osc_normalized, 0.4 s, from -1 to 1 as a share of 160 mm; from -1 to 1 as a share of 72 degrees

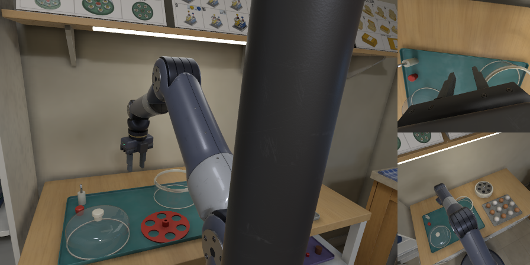R 676 -122 123, 11 0 -99, 10 -99 1, 42. Base. Camera -133 281 540, 72 -63 -29, -64 -77 7

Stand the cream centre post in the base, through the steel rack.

[0.159, 0.662, -0.023, -0.008, 0.045, 0.160, 0.24, 0.000, 0.000, 0.000]
